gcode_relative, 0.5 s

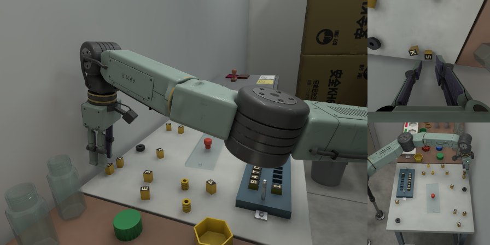R 824 334 53, 17 8 -98, -43 90 0, 32. Base. Camera 319 585 332, 62 -70 -36, -76 -65 -5

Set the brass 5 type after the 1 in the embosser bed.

G91 G1 X0.6 Y0.1 Z-18.5 A0.0 B0.0 C-0.5 S13.9
